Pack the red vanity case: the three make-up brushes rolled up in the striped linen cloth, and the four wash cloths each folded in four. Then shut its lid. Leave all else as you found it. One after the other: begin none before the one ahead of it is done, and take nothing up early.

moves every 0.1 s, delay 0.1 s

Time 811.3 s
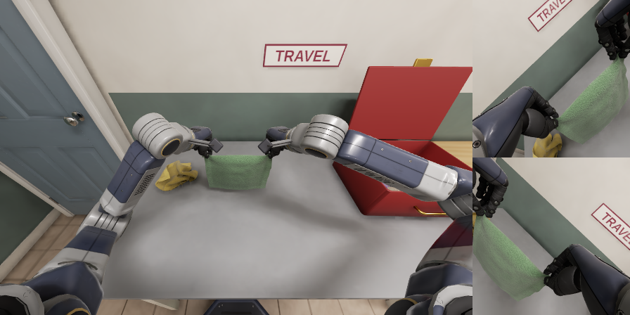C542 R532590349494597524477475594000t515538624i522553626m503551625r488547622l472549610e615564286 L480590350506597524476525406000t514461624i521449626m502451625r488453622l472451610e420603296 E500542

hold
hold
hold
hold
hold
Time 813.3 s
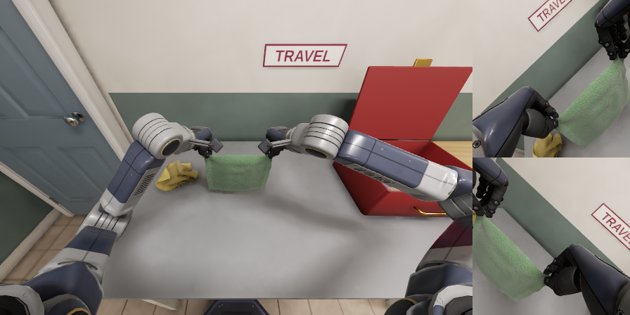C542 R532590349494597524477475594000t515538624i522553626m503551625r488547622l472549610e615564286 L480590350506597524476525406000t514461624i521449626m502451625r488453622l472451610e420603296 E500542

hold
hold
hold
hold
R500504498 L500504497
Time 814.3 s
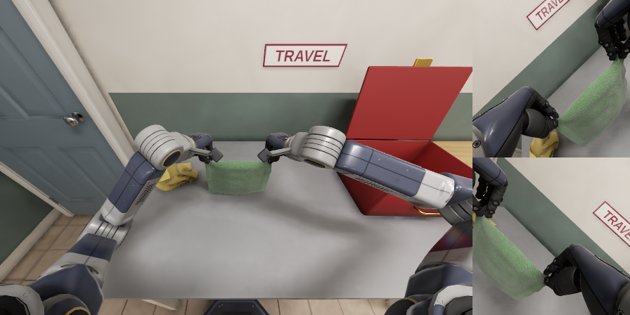C542 R532596346494597525477474594000t515538624i522553626m503551625r488547622l472549610e616568284 L480596346507597525476526406000t514461624i521449626m502451625r488453622l472451610e419610290 E500542

R500510482 L499510482500500500500e498511488
R500510481 L500510482e499510489
R500510482 L500510483
R499510483 L499510483
R500510483 L499510483
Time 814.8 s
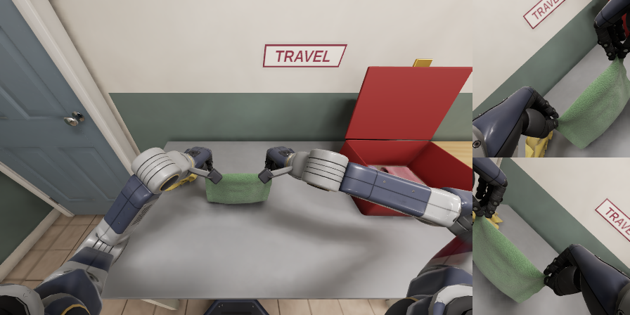C542 R532602337494597525477474594000t515538624i522553626m503551625r488547622l472549610e618572281 L480602337507596526476526407000t514461624i521449626m502451625r488453622l472451610e418616283 E500542

R500511483 L500511483
R500512484e502505495 L500512484
R500513485 L500513485
R500514486 L499514486
R499515486 L499515486
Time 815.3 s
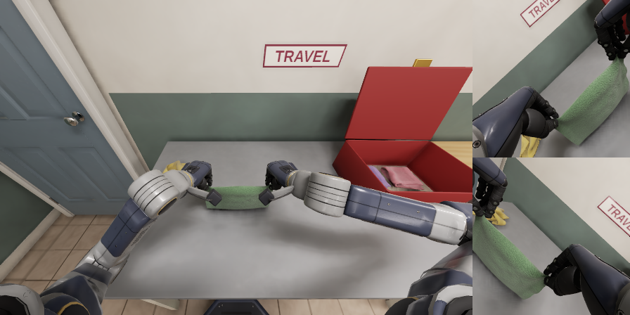C542 R532609329494597525477474594000t515538624i522553626m503551625r488547622l472549610e619577278 L480609329507596525476526407000t514461624i521449626m502451625r488453622l472451610e419624273 E500542

R499514486 L500515486
R500514486 L500515487
R501515487 L500515487e504513473
R500516488 L499515487
R499516488 L499515488
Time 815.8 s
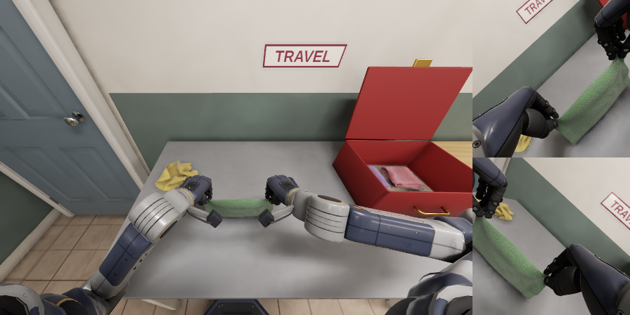C542 R532618322494597525477474594000t515538624i522553626m503551625r488547622l472549610e620583274 L480618322507596525476526407000t514461624i521449626m502451625r488453622l472451610e422632258 E500542

R500515488e501507494 L500515489
R500511491 L500512491
R500508494 L500508493
R500504496 L499504496
hold
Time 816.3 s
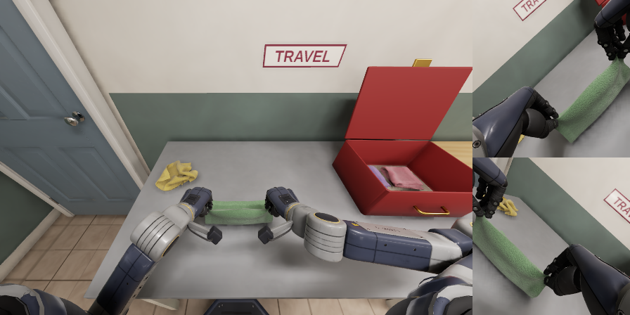C542 R532624317494597525477474594000t515538624i522553626m503551625r488547622l472549610e620587272 L480624318507597525476526407000t514461624i521449626m502451625r488453622l472451610e425636246 E500542

hold
hold
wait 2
R500500500
hold
hold
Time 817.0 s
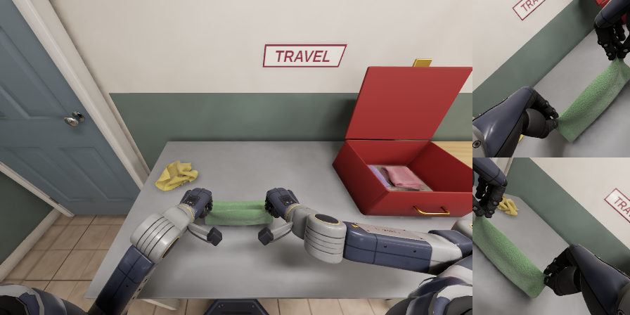C542 R532624317494597525477474594000t515538624i522553626m503551625r488547622l472549610e620586272 L480624317507597525476526407000t514461624i521449626m502451625r488453622l472451610e425636246 E500542

hold
R499502503499500500500 L500502503499500500500
R498504508498500499500 L500505508498500500500
R498507512497499499500 L500507512497500501500
R498510514496499499500 L499509514496499501500
R499511514496500499500 L499511514496499501500
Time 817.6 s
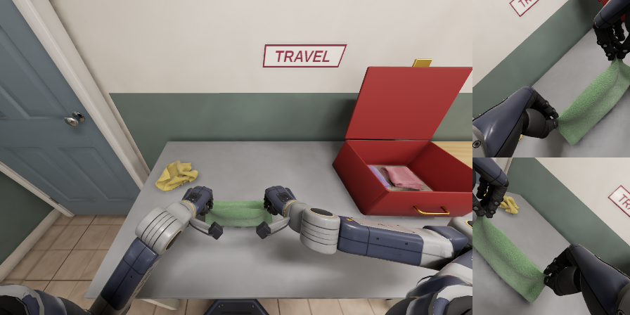C542 R532627321495598521476478595000t515538624i522553626m503551625r488547622l472549610e619586274 L480627322505598521476522406000t514461624i521449626m502451625r488453622l472451610e425635250 E500542

R499512513496500499500 L499512513496500501500
R499513512496500499500e495497509 L500513512496500501500
R499513511495500499500 L500514512495500501500
R499514510495500499500 L500515511495500501500
R500515510496500499500 L500515510496500501500
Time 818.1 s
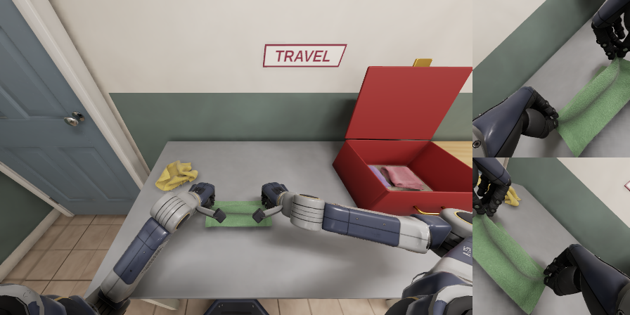C542 R532634329497599512476487596000t515538624i522553626m503551625r488547622l472549610e616585279 L480634329503599512476513404000t514461624i521449626m502452625r488453622l472451610e423633257 E500542

R500516509496500499500 L500515509496500501500
R500516508497500499500 L500516508497500501500
R500516508497500499500 L500517507498500501500
R500516507497500499500 L500516506498500501500
R499513504e496502504 L500513504498500500500
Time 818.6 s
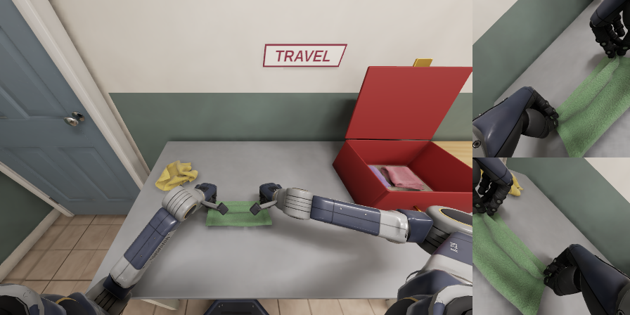C542 R532644334499600505476495597000t515538624i522552626m503551625r488547622l472549610e614588281 L480644334501600506476506403000t514461624i521449626m502452625r488453622l472451610e424633258 E500542

R500509502499500500500 L500509502499500500500
L499504500
R500502499 L499501500
L499500500500500500500
hold
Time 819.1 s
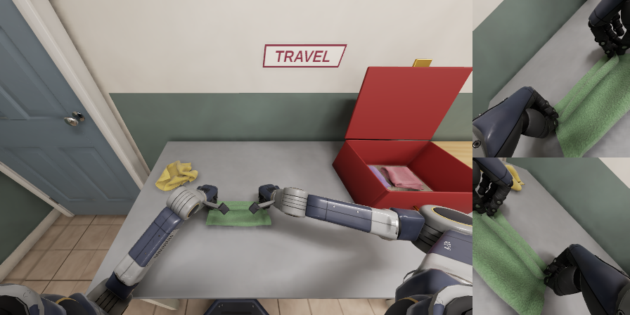C542 R532647335499600503476496597000t515538624i522552626m503551625r488547622l472549610e613588282 L480647335501600504475504403000t515461624i521449626m502452625r488453622l472451610e424633258 E500542

Rt505535482 Lt505466482
R500501500t503525489i498487494m501497497r499506500l499505500 L499500500t503476489i499513494m502502497r499494500l499495500
R500501501t501503497i499504499m501510500r499513501l498512501 L500500501t501498497i500495499m501489500r499487501l499487501
R500501501500500499500t500487500i499516500m501519501r499521500l499519500 L500500502t500514500i499483500m500480500r499479500l499479501
R500501501t500482500i499518499m500518500r500516500l501519500 Lt500518501i499481500m501482500r500484500l500484500
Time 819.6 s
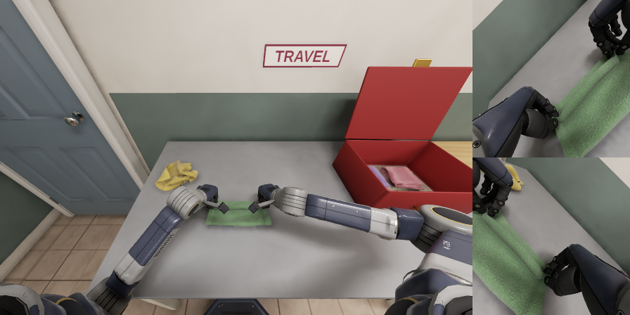C542 R532647335499600503476497597005t515539623i522558626m504560625r487559622l471560610e613588282 L480648336501600504476504403004t515462623i522443626m503442625r487441622l471439611e424633258 E500542

R499500501t500481501i498516499r501508499l502513499 L500499501t500519501i498483499m501486500r501492499l501493499
R499499501t500492500i499506499m500504499r501506500 L500499501t500508500i500493499m501494500r501494499l501495499
Lt500501500i500499500m500498501l501496499
R500500501t500501500m500499500 L500500501499500500500r500497500
R500500501i500499500
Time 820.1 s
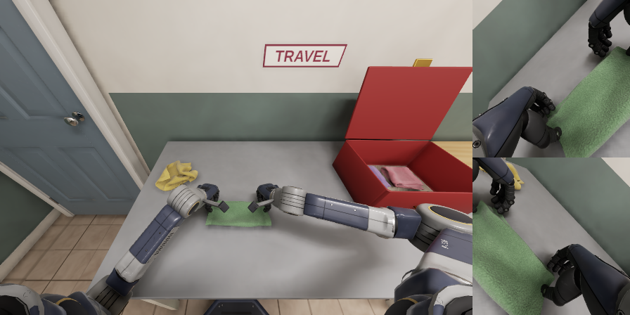C542 R532648336500600503476497597034t515522624i521571625m504571625r488571622l473573609e613588283 L480648337501600503475503403034t515477624i521429626m504429625r488429621l472428609e423632260 E500542

R499500501 L500499501i500501500
R499500501500501500500 L500499501
R500500501 L500500501
hold
hold
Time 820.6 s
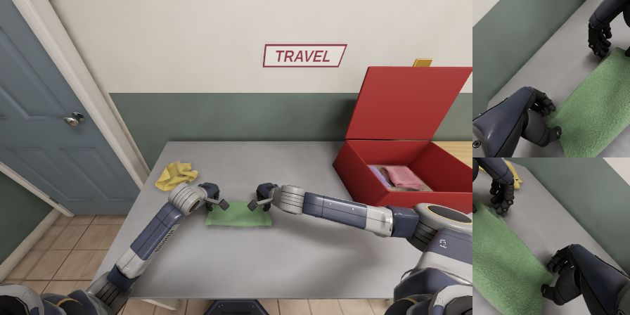C542 R532648337500600503477497597033t515523624i521571625m504570625r488571622l473573609e612589283 L480648337501600503475503403033t515477624i521429626m504429626r487429621l472427609e423632261 E500542

hold
R499490499t500494500i500507500m500507500r500507500l500507500 L500491499
R499481500500499500500 L500482500
R500476500501497500500 L499476500501500500500e492489518
R500474500501495500500 L496473501
R500476501500491500500e507477500 L490472504501500500500
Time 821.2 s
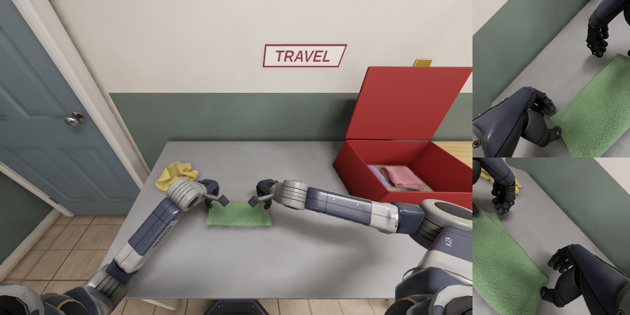C542 R531640337499600504474496596045t515517624i521577625m504577625r488578622l473580609e614583283 L480640338501600504475504403032t515477624i521429626m504429626r487429621l472427609e420628267 E500542

R501480502499486500500 L484473506502501500500
R501483503500484500500 L477475509502500499500
R500485502500485500500 L472477511502500499500
R500487502500485500500 L471478511
R500487502500484500500 L472480511502500500500
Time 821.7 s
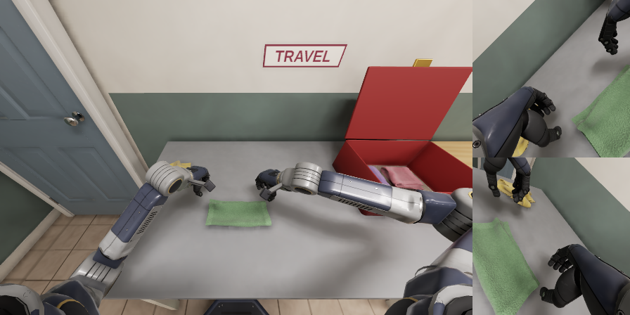C542 R532630339499600503449497586046t515517624i521578625m504577625r488578622l473580609e617572281 L468626343502600507475507403032t515477624i521429626m504429626r487429621l472427609e414622271 E500542

R500488502500484500500e503484498 L476482509
R500488501500485500500 L480483508502500499500
R499488500500485500500 L482484507
R499489500500484500500 L483486507501500500500e490489503
R498490501500484500500 L484487506501499500500
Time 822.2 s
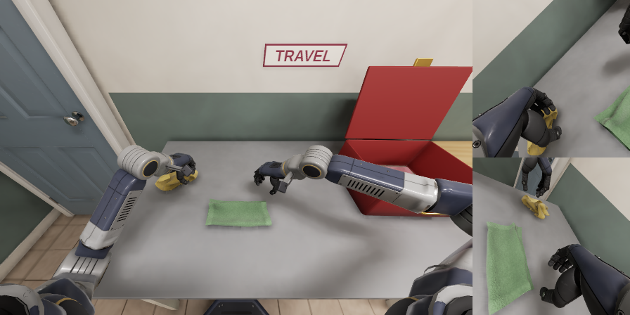C542 R531623340498600503426497567046t515517624i521578625m504577625r488578622l473580609e619567280 L456616348503599510475510404032t515477624i521429626m504429626r487429621l472427609e409617273 E500542

R496490501500484500500 L486487506502500500500
R496491500500484500500 L487488506502500500500
R496491499500484500500 L487489505
R495491499500484500500e492503510 L488490505501500499500
R495492500500485499500 L489491505502500499500
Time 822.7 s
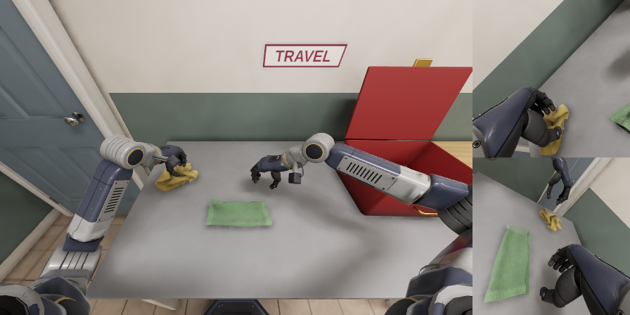C542 R529618341497600502409497542046t515517624i521578625m504577625r488578622l473580609e616570284 L449610352503599512475512404032t515477624i521429626m504429626r487429621l472427609e405613274 E500542

R496495500500488499500 L492494503
R498497499500492500500 L495496501
R499498499500496500500
R500499499
hold
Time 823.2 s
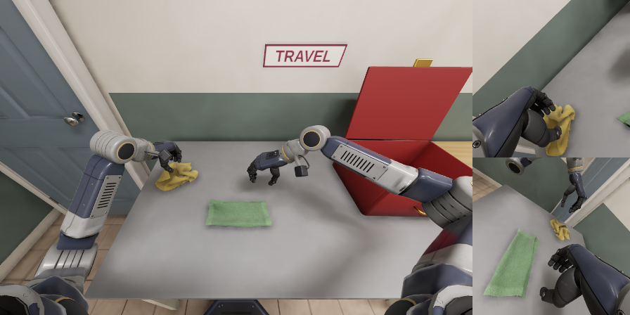C542 R528616341498600501403497526046t515517624i521578625m504577625r488578622l473580609e614571286 L446608354504599513475514404032t515477624i521429626m504429626r487429621l472427609e405613274 E500542

hold
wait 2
R500500498500503500500t500505500i500496500m500495500r500494500l500496500 L505502497t500501500i500499500r500499500l500499500
R501501498500507500500 L511505494
R502503498500511500500i500496500l500496500 L517508491499500501500
R502504498500514501500i500499500m501500500l500497500e504492495 L520511489
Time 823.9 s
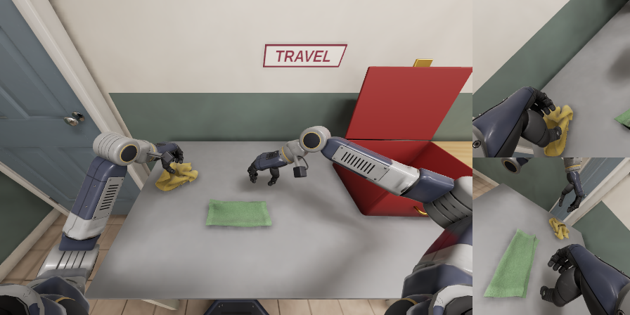C542 R528617341498600501406498533038t515521624i521574625m504573625r488573622l473576609e615570285 L449609352503599513475514404034t515478624i521429626m504429626r487429622l472426609e406614274 E500542

R502505497500515501500t501512498i500494499m500497499 L520512489499500500500
R502506497500515500500t500502500i500499500m500499500 L520513490499500500500
R501507497501515500500t501512498i500493499m500496499 L520514490
R501508497501515500500t500495501i500501501m500500501 L519514490499500500500e506506498
R501509497500515500500 L518514490498500500500e505505498
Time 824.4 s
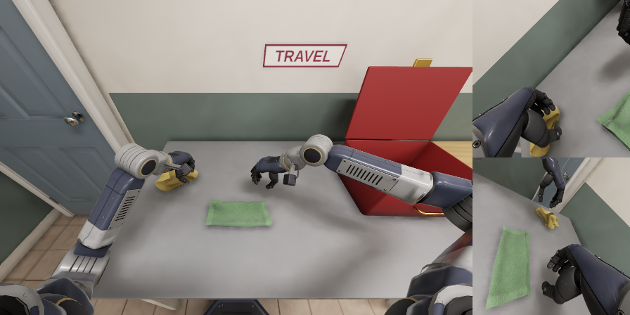C542 R529621340498600502419497559025t516529623i521569625m504570624r488572622l472574609e618565282 L460617347503599511475512404034t515478624i521429626m504429626r487428622l472426609e411619273 E500542

R501509497500515500500 L517514490
R501509497500515500500 L517515491499500501500
R501509497500515500500e498500503 L517515491499500501500
R501511496500515501500e498503503 L517516490499500500500
R501512496500515501500 L517516490499500500500
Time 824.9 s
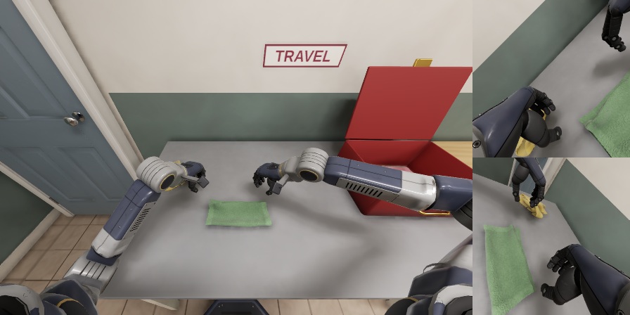C542 R530626339498600503439497579033t515523624i521571626m504571625r488572622l472574609e617564282 L470625342502600509475509404034t515478624i521428626m504429626r487428622l472426609e415624271 E500542

R502513496501515500500 L517517490499500500500
R501515495501515500500 L517518490499500500500
R501516496500515500500 L515518491499500501500
R501517497500515500500 L512519492499500501500
R500518497501513500500 L507520495499500500500
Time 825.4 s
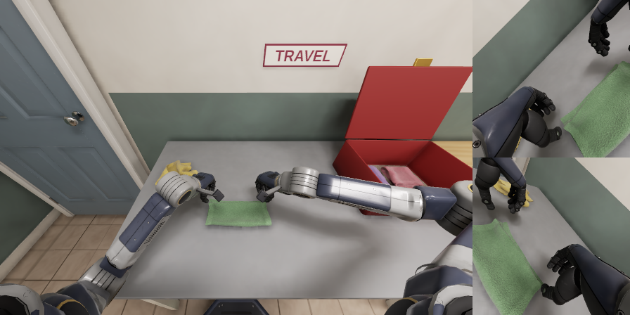C542 R531634337498600504464496593033t515523624i521571626m504571625r488572622l472574609e615574285 L479635337501600507475507403034t515478624i521428626m504429626r487428622l472426609e421629266 E500542

R499519498501510500500e493518504 L503520497
R499522499e494515502 L501520499e503505486
R500524498500502500500e495515500 L500521499
R500520499 L499517499
R500513499 L500511499
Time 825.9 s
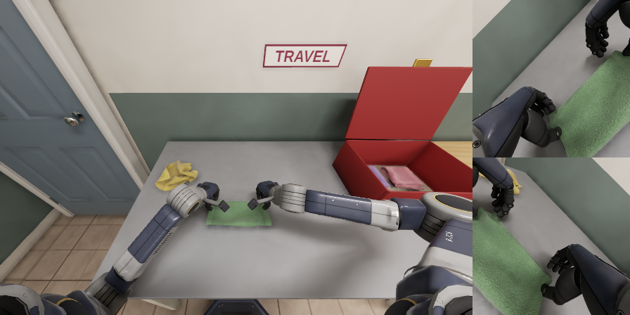C542 R531647337498600505477495597033t515523624i521571626m504571625r488572622l472574609e612584285 L480647336501600506475506403034t515478624i521428626m504429626r487428622l472426609e424633258 E500542

R500506499 L500506499
hold
hold
Rt500504501i500494500m500495500r500494500l500495500 Lt500496500i500506500m500506500r500505500l500505500
R500500499
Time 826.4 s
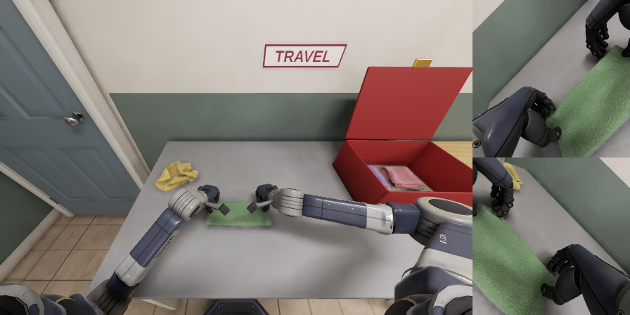C542 R531649337498600505477495597032t515523624i521570626m504570625r488571622l472573609e612585285 L480649336501600506475506403032t515477624i521429626m504430626r487429622l472427609e424633257 E500542

Rt500504500i500494500m500495500r500494500 Li500506500m500506500r500505500l500505500
Rt500506500i500494500m500495500r500494499l500495500 Lt500496500i500506499m500506499r500505500l500505500
Rt500506500i500494500m500495500r500494500l500495500 Lt500496500i500506500m500506500r500505500l500505500
Ri500494500m500495500r500494500l500495500 Lt500496500i500506500m500505500r500505500l500505500
Rt500506500i500494500m500494500r500495500l500494500 Lt500496500i500504500m500505500r500505500l500505500
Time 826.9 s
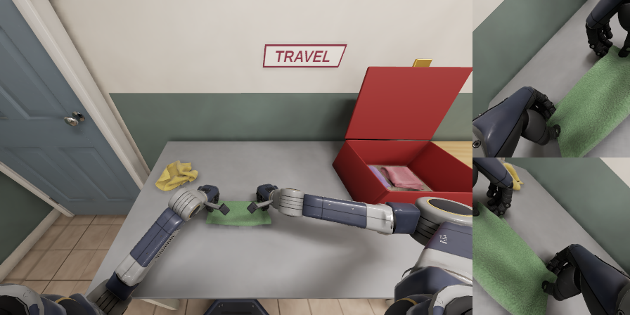C542 R531649337498600505477495597016t515530625i521560626m504562626r488561622l472565609e612585285 L480649336501600506475506403018t515472624i521439626m504440626r487438622l472436609e424633257 E500542

Rt500506500i500494500m500495500r500494500l500494500 L499500499500500500500t500495500i500506500m500506500r500505500l500505500
Rt499507500i500493500m500494500r500494500l500494500 Lt500495500i500506500m500506500r500505500l500505500
Rt499507499i500493499m500494499r500495500l500494500 L500500500t500495500m500505500r500505500l501505500
Rt500509499i500492499m500494500r500494500l500494500 Lt500495500i500507500m500506500r500505500l501505500
Rt500506499i500492498m500494500r500494500l500494500 Lt500494500i500506499m500506500r500505500l500505500
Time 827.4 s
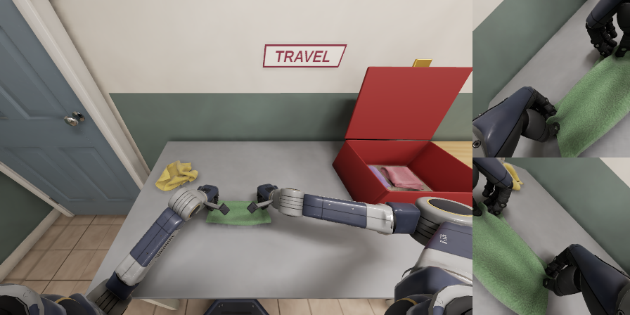C542 R531649337498600505477495597005t515535626i521554626m504554626r488553622l472556610e612585285 L480649337501600506475506403006t515468625i521446626m504447626r487445622l473443609e424633257 E500542

Rt500504499i500494499m500494500r500494500l501494500 Lt500493500i500507499m500506500r500505500l500505500
Ri500497499m500493499l501495500 Lt501492498i499505498m500503498r500507500l500506500
Rt500518495i499490497m500496497 Lt502480493i498511496m501506496r500505500
Rt502529490i498486495m501494496 Lt503469488i498517493m501510495
Rt503537484i498482492m501493495 Lt504467486i498519492m501511495
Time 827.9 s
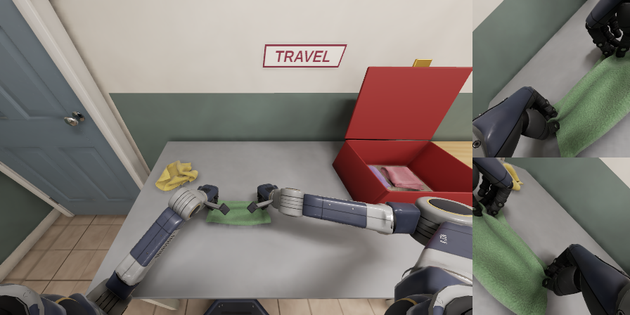C542 R531649337498600505477495597001t516536626i521552626m504551626r488547622l473549610e612585285 L480649337501600506475506403001t514466625i519448626m504450626r487453622l472450609e424633257 E500542

hold
Rm500491495
Rt503534485
hold
Lt504468486
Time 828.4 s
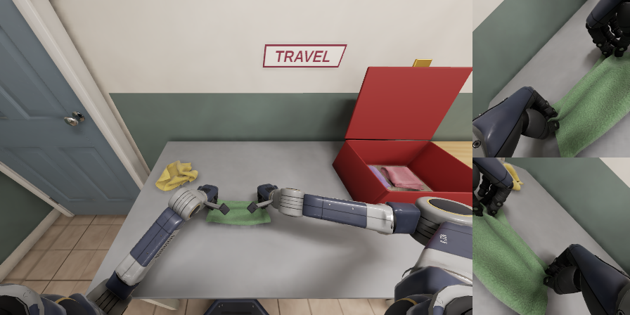C542 R531649337498600505476495597000t515538626i520553626m503551626r488547622l473549610e612585285 L480649337501600506475506403000t515465625i521449626m503452626r487453622l472451609e424633257 E500542

Ri499480491
hold
hold
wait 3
R500497499503500500500 L500497498503500499500
R500494498507500501500 L499493497506500498500
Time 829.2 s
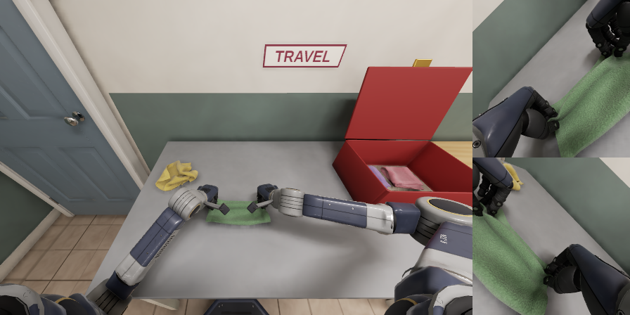C542 R531648337498600506476493597000t516538625i523553626m503552626r488547622l473549610e612585284 L480649336502600507475507403000t515465625i521448626m503452626r487453622l472451609e424634256 E500542

R500491496510500502500 L499490497509500497500
R500489495512500503500 L500489496511500497500
R500491496513500503500 L499490495512500497500e514508467
R500494496513500503500 L499492496513500497500e501502470
R500496496513500503500 L499494497513500497500e482494479
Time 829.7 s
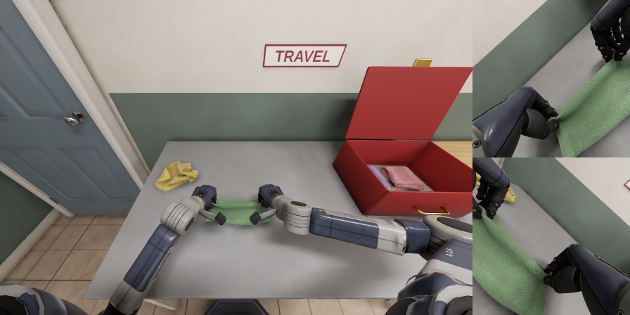C542 R531644336494596528477471593000t516539625i523553627m503552626r488547622l473549610e616593275 L480643336507596528476529407000t515465625i521448626m503452626r487453622l472451609e429637241 E500542

R500497496513499503500 L498497497513500497500e471489484
R500497497513499503500 L499499496513500497500i498520491e469487486
R500498496513500503500 L500499495512500496500e472486489
R500499497510500502500 L500500496509501497500e480489491
R500499498507500502500 L500500497506501498500e489493494
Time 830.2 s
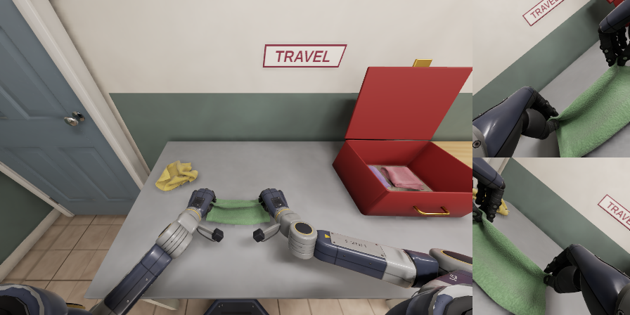C542 R531642335488586549479450584000t516539625i523554627m503552626r488547622l473549610e617603262 L480642335513587548479550416000t515464625i522448626m503451626r487453622l472451609e414631233 E500542

L500500498503500499500
R500500499
hold
hold
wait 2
R500498501 L500499502e498500505
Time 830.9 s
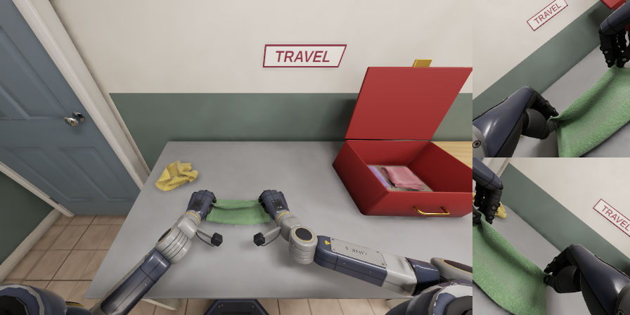C542 R531642335487585551480447582000t516540625i523554627m503552626r488547622l473549610e617604260 L480642335513585551479552417000t516464625i522448626m503451626r487453622l472451609e413630232 E500542

R500496503 L500497504e497500509
R500496505499500499500 L500497506499500501500e500501510
R500496507498500499500 L500497508
R499498508498500500500 L500498508499500501500
R500499508498500500500 L500499508498500501500
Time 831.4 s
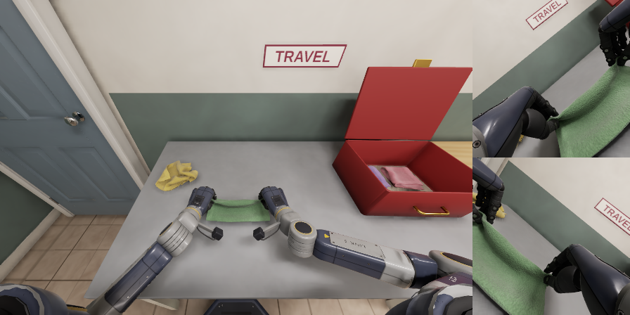C542 R531641339488586549479449584000t516540625i523554627m503552626r488547622l473549610e616602264 L480641339512586549478551417000t516464625i522448626m503451626r487453622l472451609e414631237 E500542

R500501508497500499500 L500500509497500500500
R500502508496500499500 L500503509497500500500
R499504508496500499500 L500505507497500501500
R499506506497500499500 L500505505496500501500
R500507503496500499500e498494510 L500507502495500501500
